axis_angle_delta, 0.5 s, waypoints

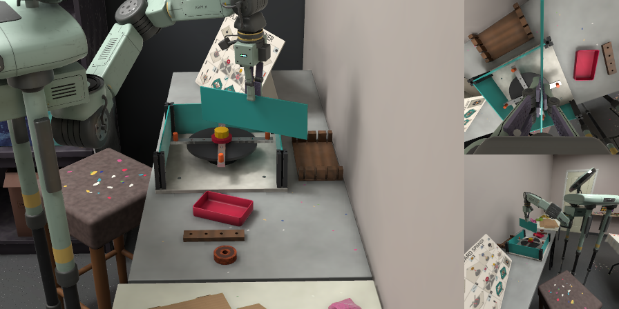R 651 -98 245, 5 3 -100, -83 -56 -5, 3. Base. Camera -167 -1439 908, 43 77 -47, 87 -50 -2

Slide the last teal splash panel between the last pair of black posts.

position: -8.6 0.2 0.2; rotation: -0.12 0.13 0.99 25.5; gripper: 0.0
base: 0.0 0.0 0.0
